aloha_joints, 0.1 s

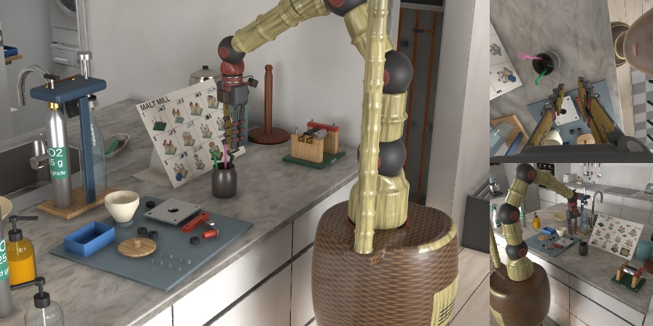R joints 0 -2 28 97 0 57 -78, 530 3 221, 0 0 -100, -98 20 0, 27. Torso joints 254. Base. Camera -794 1714 990, 56 -75 -36, -80 -60 0
[-0.006, -0.038, 0.490, 1.696, -0.004, 0.989, -1.362, 0.21, 0.254, 0.000, 0.000, 0.000]

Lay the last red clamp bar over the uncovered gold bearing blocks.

[-0.118, -0.008, 0.520, 1.700, 0.003, 0.931, -1.386, 0.21, 0.254, 0.000, 0.000, 0.000]
